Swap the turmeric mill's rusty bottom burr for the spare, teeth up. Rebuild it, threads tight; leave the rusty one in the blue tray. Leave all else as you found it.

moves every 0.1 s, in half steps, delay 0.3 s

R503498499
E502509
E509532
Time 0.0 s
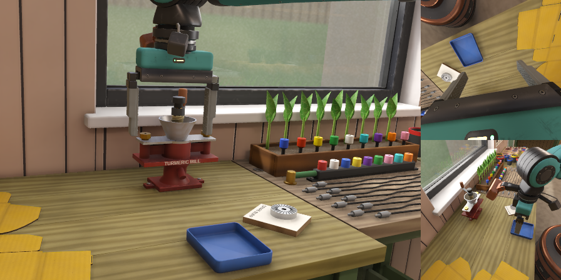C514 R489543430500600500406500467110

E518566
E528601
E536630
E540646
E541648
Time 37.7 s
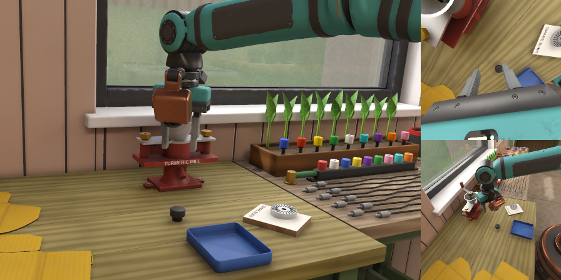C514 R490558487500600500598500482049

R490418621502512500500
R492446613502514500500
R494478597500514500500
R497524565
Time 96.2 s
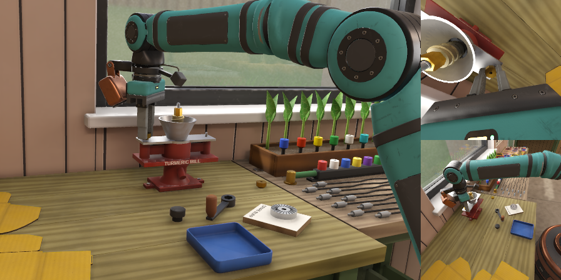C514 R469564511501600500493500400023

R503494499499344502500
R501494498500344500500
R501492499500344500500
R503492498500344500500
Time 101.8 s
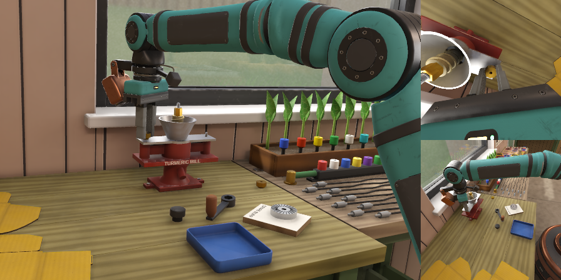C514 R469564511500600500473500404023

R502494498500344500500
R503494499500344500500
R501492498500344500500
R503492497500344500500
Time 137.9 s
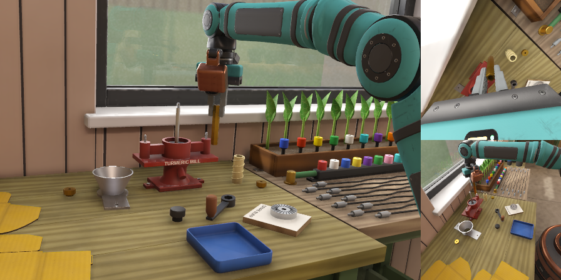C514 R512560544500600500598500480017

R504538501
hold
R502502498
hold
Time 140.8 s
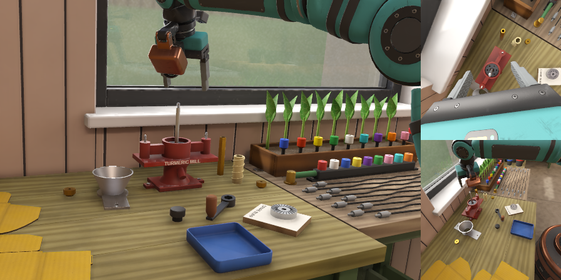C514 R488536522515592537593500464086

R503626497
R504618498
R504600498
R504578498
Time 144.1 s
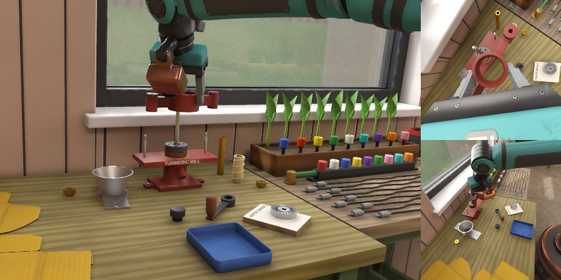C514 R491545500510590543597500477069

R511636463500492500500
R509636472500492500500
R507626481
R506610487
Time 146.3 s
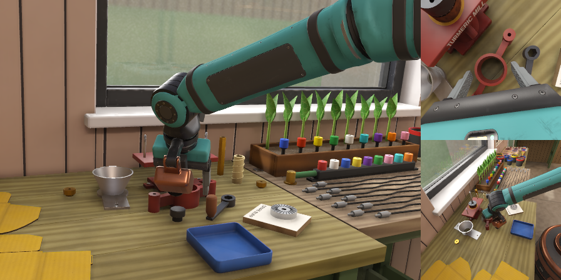C514 R494583490506590543599500486086

R486368563500516500500
R484374572500518500500
R483376577502518500500
R482382582502518502500
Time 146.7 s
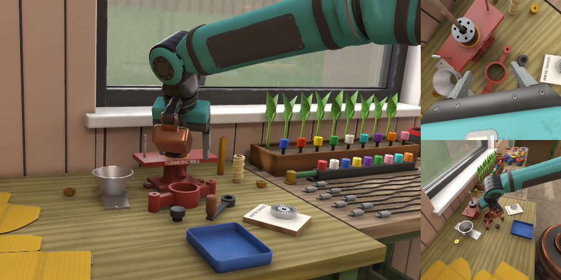C514 R492563497509590542598499480086

R481388587502518501500
R482414586502520499500
R486454577500520500500
R490510558502518499500
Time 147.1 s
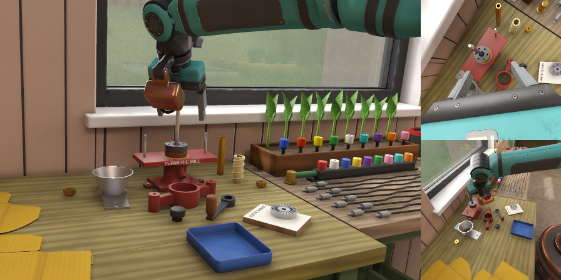C514 R489545509513590542596500471086

R493562534
R500598515
R502616504
R504620500
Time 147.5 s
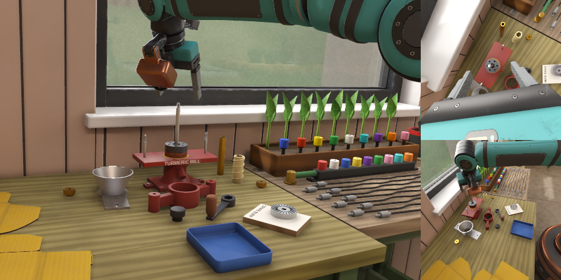C514 R487542519517590540592500462086

R504614498
R504598498
R501574497
R501548497
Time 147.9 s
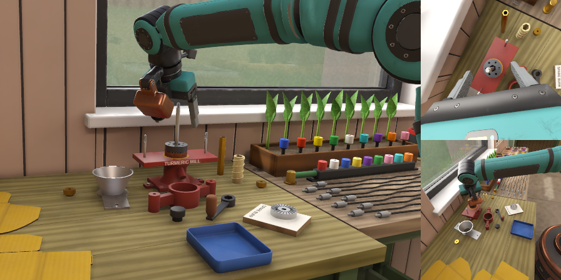C514 R487561520517590541592500461086

R502524499
hold
hold
R502498499
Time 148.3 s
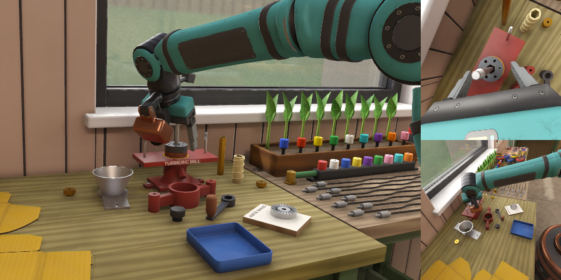C514 R486571520517590541592500461086

hold
R502498499498500501460
R502496499500500500460
R504496498500500500460
R504496498500500500460
R503496497500500500490
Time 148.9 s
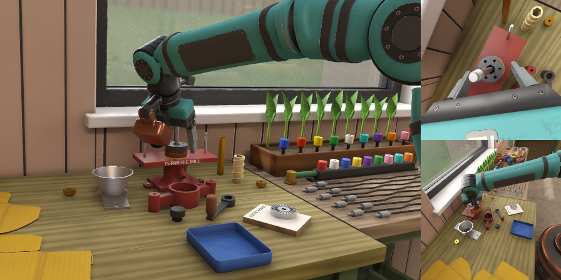C514 R486571520517590540592500461075

R502496499500500500490
R502492499500500500490
R502474499
R502446499
R503410497
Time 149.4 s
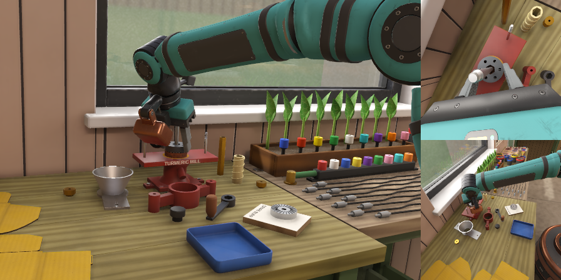C514 R487571520517590540592500461053

R503384497
R503368497
R502362499
R504364498
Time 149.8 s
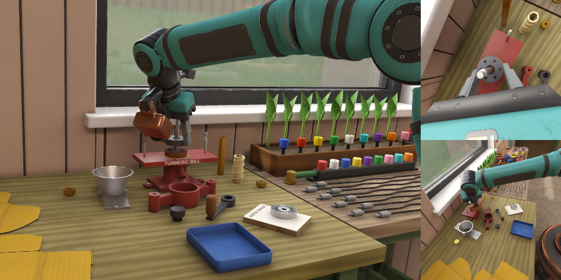C514 R486564520517590540592499461053

R512374497
R540408492
R573450487
R603500481
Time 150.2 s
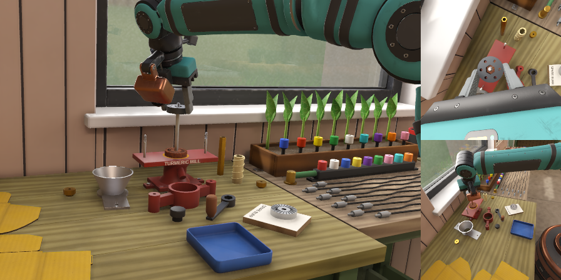C514 R486543520517590540592500461053

R619540478
R621572477
R616592477
R606606479
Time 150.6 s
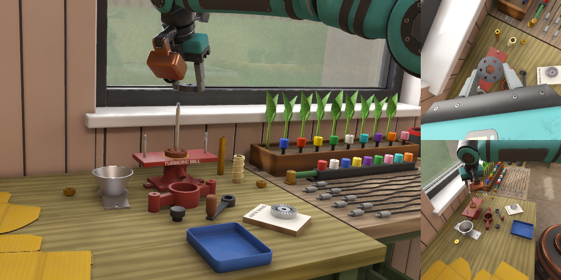C514 R497536518517590540592500461053

R598614481
R586622483
R574628484
R555634487
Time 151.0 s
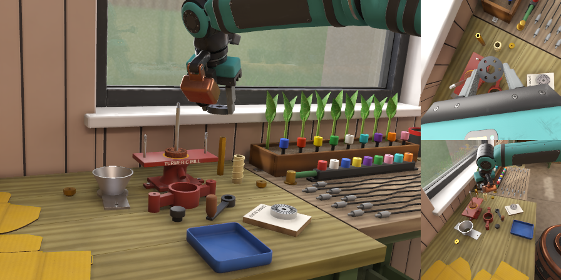C514 R514551515517590541592500461053

R537638491
R521632493
R509618496
R505592496
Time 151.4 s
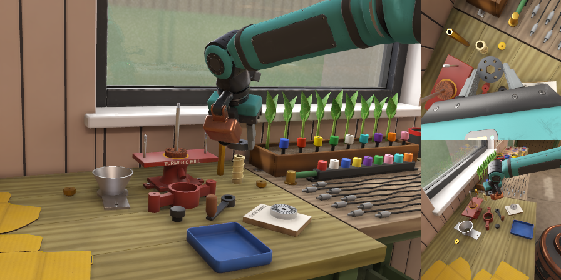C514 R525571513517590540592500461053

R503566497
R503536497
hold
hold
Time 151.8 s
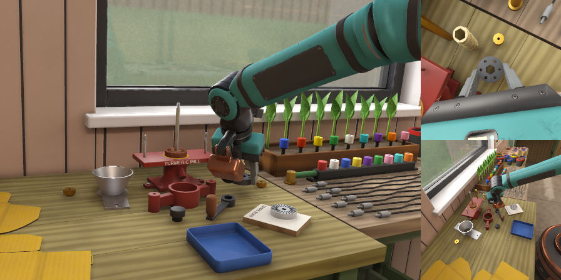C514 R527590513517590540592499461053

hold
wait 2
R500498500501500502518
hold
hold
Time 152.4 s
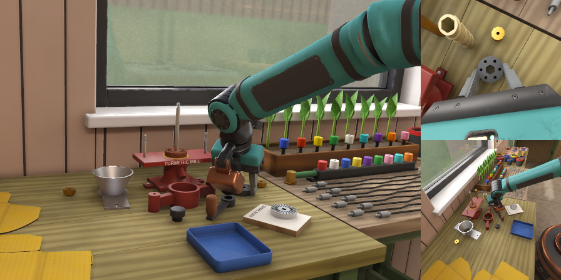C514 R527593513517590540592500461053

R502498499500500500500
R502494499
R502474499
R501446497
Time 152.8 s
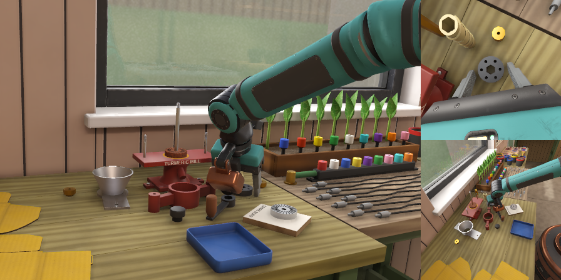C514 R527593513517590541592500461071

R497406499
R489376500
R477356503
R464352507
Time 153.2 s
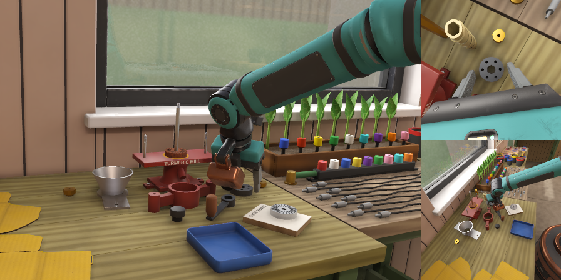C514 R527588513517590540592500461071

R449354508
R437358509
R425364512
R413372515
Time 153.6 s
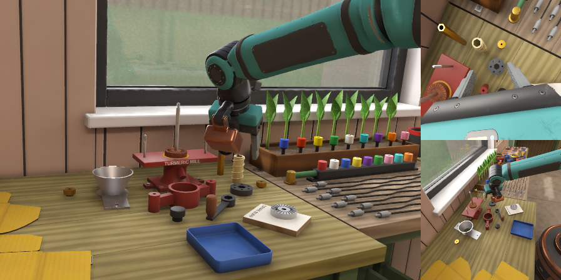C514 R522566514517590540592500461071

R401382518
R391394520
R381414522
R380440520
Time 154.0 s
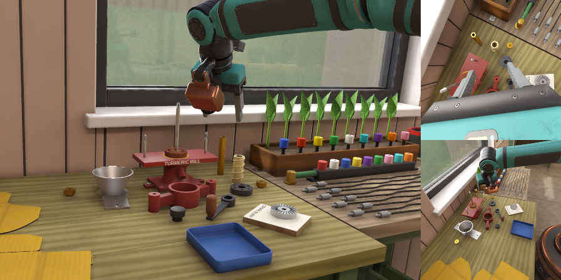C514 R509545516517590540592500461071

R403490517
R431540512
R466586506
R486614502
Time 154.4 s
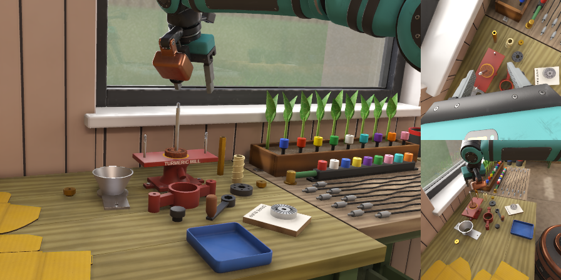C514 R491535519517590540592500461071

R497628499
R502634499
R502628499
R502618499
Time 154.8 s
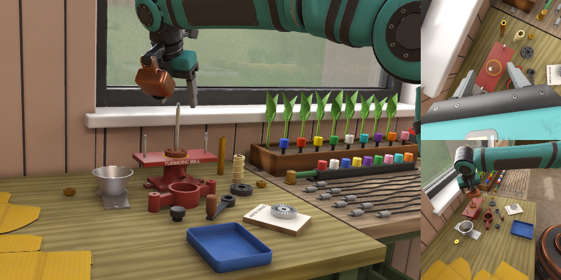C514 R487550520517590540592500461071

R502594499
R501570497
R504540498
R504518498
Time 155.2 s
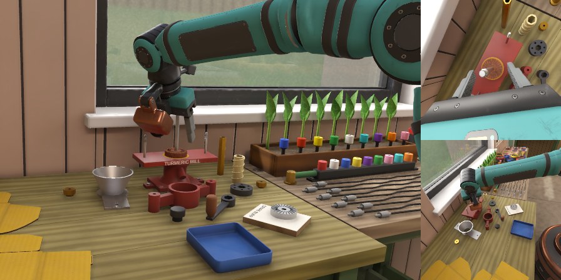C514 R486569520517590541592500461071

hold
hold
hold
R502498499500500500460
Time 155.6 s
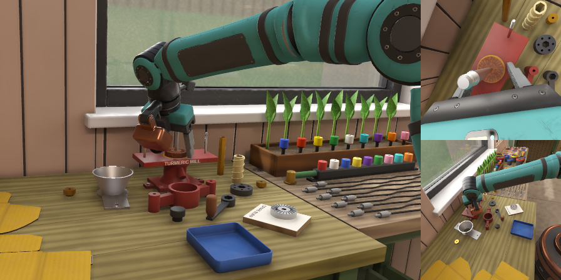C514 R487575520517590541592500461071

R502496499500500500460
R501496497500500500460
R501496497500500500490
R502494499500500500490
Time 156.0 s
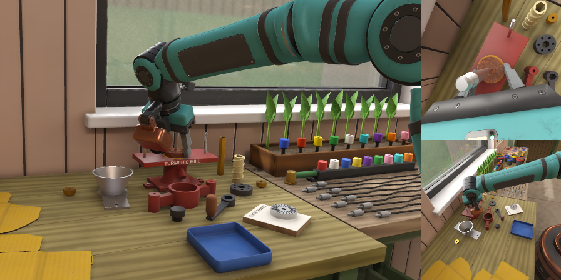C514 R487575520517590540592500461053

R502474499500500500490
R502448499
R502412499
R503386497
R504370498
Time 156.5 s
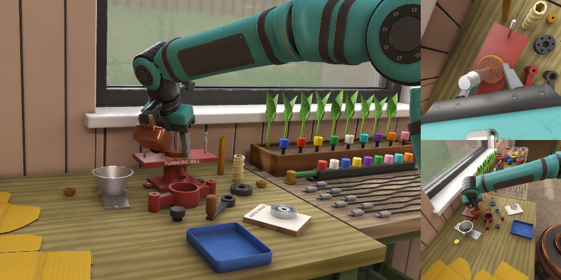C514 R486573520517590540592500461053

R504364498
R502364499
R504370494
R513398469500502500500
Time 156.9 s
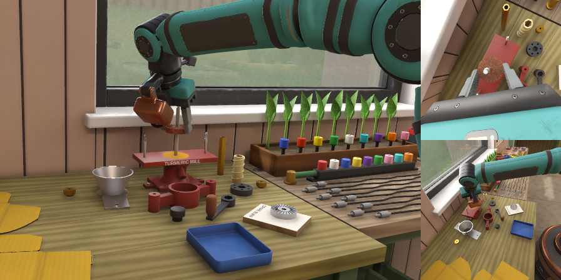C514 R486555520517590540592500461053

R523434436500506500500
R534476401500508500500
R542506380500508500500
R544530369500508500500
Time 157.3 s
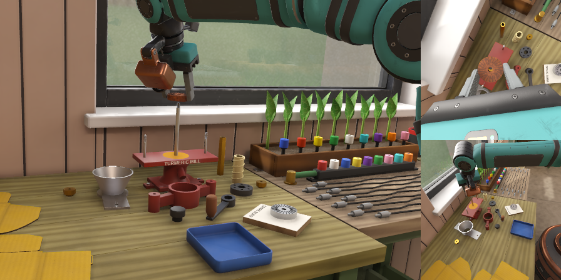C514 R488538517517590540592500460053

R548542366500506500500
R547550365500506500500
R546554365500506500500
R546558366498508501500
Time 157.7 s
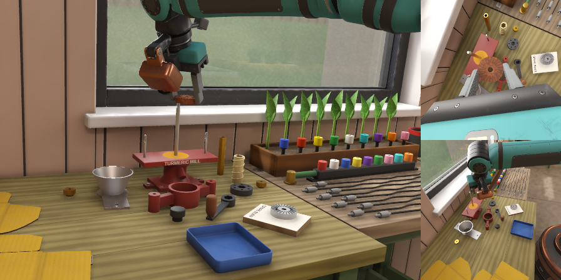C514 R494541498519590540590500457053

R544562368
R544564372498506501500
R544566373500506500500
R543568373500506500500
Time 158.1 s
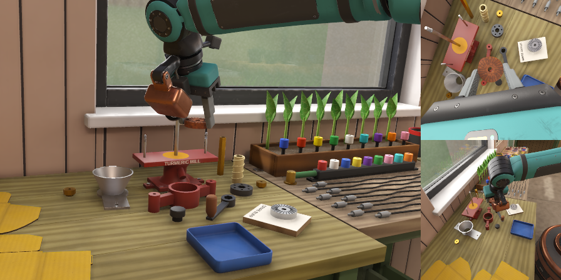C514 R500551477520590539588500453053

R543570374500508500500
R544574377
R541578382498508501500
R536578395
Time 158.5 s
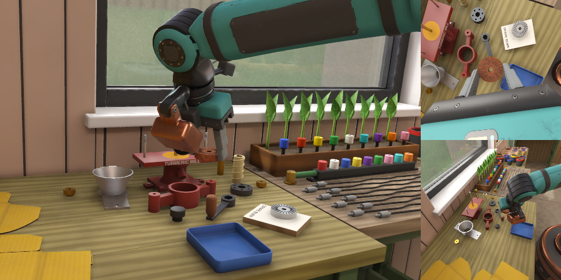C514 R507562458522590539587500451053

R530574413498506501500
R521562438
R515548460500504500500
R508530479
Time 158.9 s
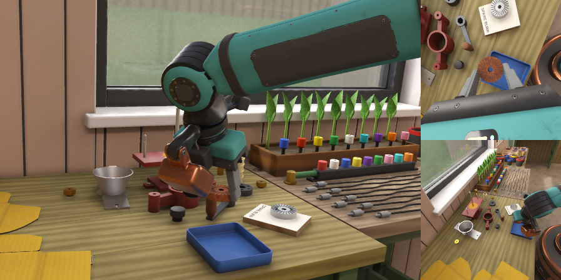C514 R512574441523590538585500448053

hold
hold
hold
hold
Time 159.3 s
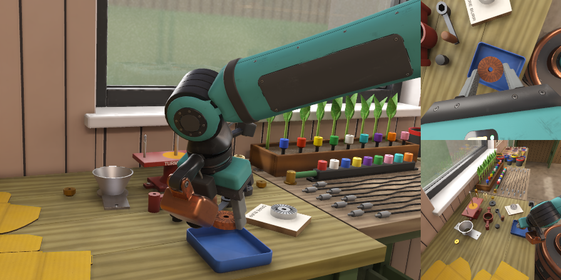C514 R514581436523590537584500446053

R506508498500538500500
R508522497500576500500
R509540496498606501500
R506552495500610500500
R505550494500586500500
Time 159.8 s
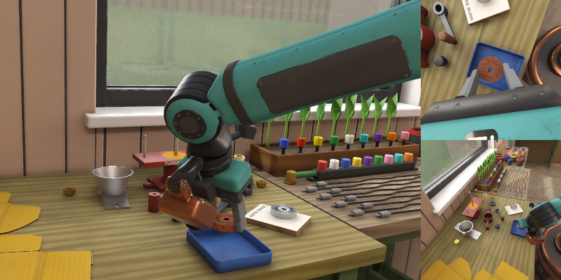C514 R515583436528590533576500435053

R503542495500556500500
R503524497500528500500
hold
hold
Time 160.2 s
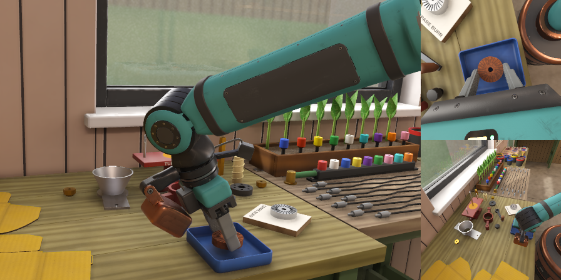C514 R515591435541590515535500406053

hold
hold
R503500499500500500518
hold
hold
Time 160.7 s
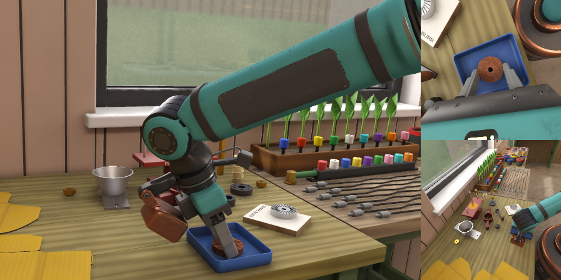C514 R515592435541590513530500405053

hold
R501486498
R501464498
R509442511500486500500
R526426531500460500500
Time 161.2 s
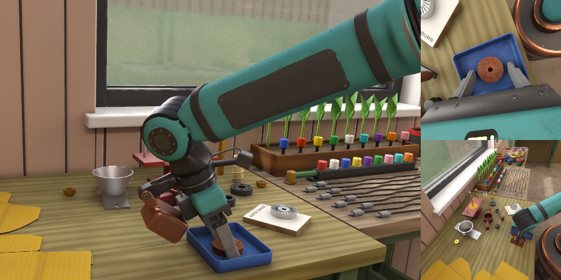C514 R515593435541590513530500405071

R548428558500432500500
R571440583500412500500
R586458601500402500500
R594474612502398501500
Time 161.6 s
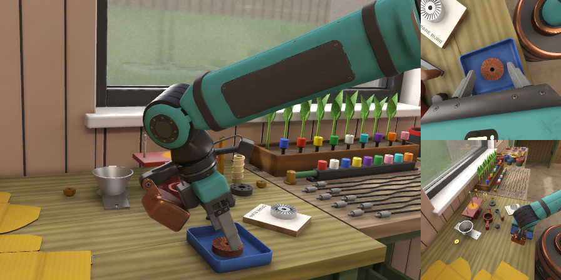C514 R517585437540590517540500408071

R596488615503398500500
R598498614503398500500
R589510606503400501500
R581520594503406501500
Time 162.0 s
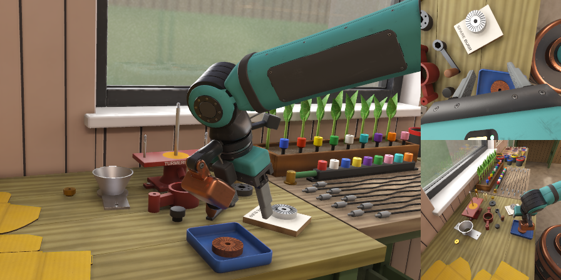C514 R529578453526591533580500439071

R564528574504418499500
R544532551504436499500
R524528528504456500500
R512518514
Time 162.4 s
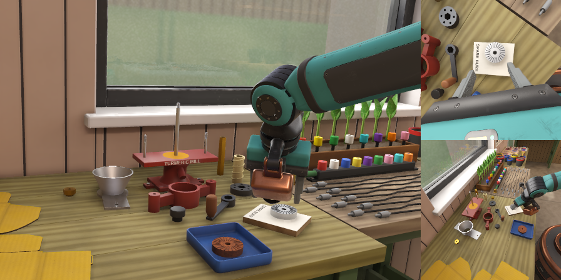C514 R543580469505591542599500488071

hold
hold
hold
hold
